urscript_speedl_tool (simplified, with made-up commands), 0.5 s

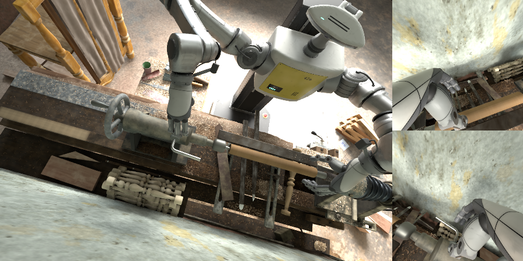R 34 597 220, 15 98 -13, -24 -9 -97, 53, tips 13 17 134, 25 86 136, 6 87 135, -11 85 131. L 447 593 70, -27 89 37, 17 -34 93, 63, tips 12 -13 134, 25 -91 136, 6 -93 135, -11 -92 131. Camera 1717, 11 95 31, 99 -11 0

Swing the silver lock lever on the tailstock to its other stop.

right: speedl(in_tool([0.037, 0.093, 0.088, -0.12, 0.22, -0.02]), a=5)
right: rq_move(137)
right: set_thumb([0.001, 0.005, 0.000])
right: set_index([0.000, -0.006, 0.000])
right: set_middle([0.000, -0.009, -0.001])
right: set_ring([0.000, -0.003, 0.000])
left: speedl(in_tool([-0.113, -0.034, 0.085, -0.42, 0.44, -0.15]), a=5)
left: rq_move(98)
left: set_thumb([0.002, 0.006, 0.000])
left: set_index([0.000, -0.001, 0.000])
left: set_middle([0.000, 0.000, 0.000])
left: set_ring([0.000, 0.000, 0.000])
